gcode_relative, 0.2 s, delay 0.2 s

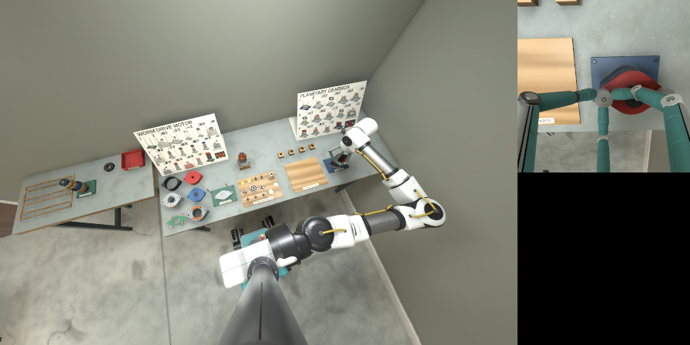R 345 -590 101, 0 0 -100, -56 -83 0, 20, tips 0 -17 198, 14 10 198, -13 7 198. Base. Camera 84 -30 1009, 34 -11 -93, -33 -94 -1

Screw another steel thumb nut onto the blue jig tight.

G91 G1 X-0.1 Y-0.3 Z1.3 A0.0 B0.1 C23.0 S21.2
M100 (thumb) 0.0 -4.2 0.6
M100 (index) 4.9 3.2 1.5
M100 (middle) -5.2 2.9 1.5
